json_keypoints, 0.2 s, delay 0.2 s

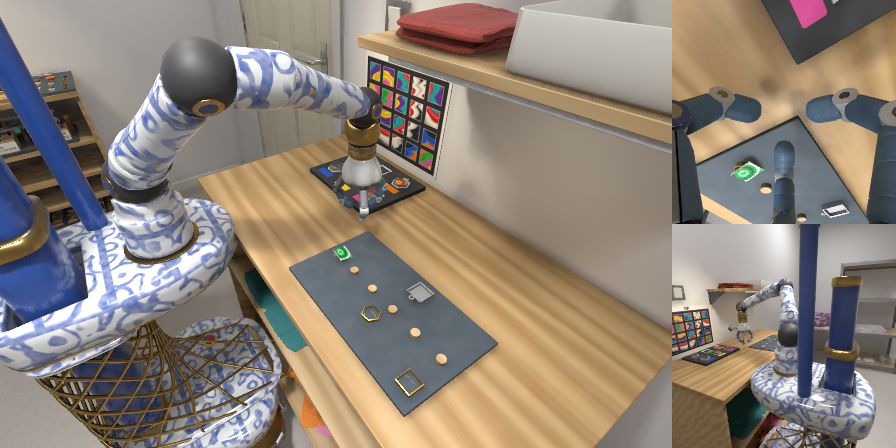R 481 -185 47, 1 0 -100, 49 -87 0, 40, tips 0 -28 133, 24 14 133, -24 14 132. Base. Camera 66 -732 556, 42 66 -63, 84 -55 -2
{"arm": {"points": [480.8, -185.2, 167.3, 466.9, -159.4, 47.2, 496.0, -211.4, 47.4], "thumb": [0.0, -28.0, 132.6], "index": [23.9, 13.6, 132.6], "middle": [-24.0, 14.2, 132.5]}, "base": [0.0, 0.0, 0.000]}

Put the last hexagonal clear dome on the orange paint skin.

{"arm": {"points": [410.0, -281.7, 166.6, 384.1, -266.9, 46.6, 434.9, -297.9, 46.6], "thumb": [0.0, -27.7, 132.6], "index": [24.1, 13.7, 132.5], "middle": [-24.0, 14.4, 132.5]}, "base": [0.0, 0.1, 0.000]}
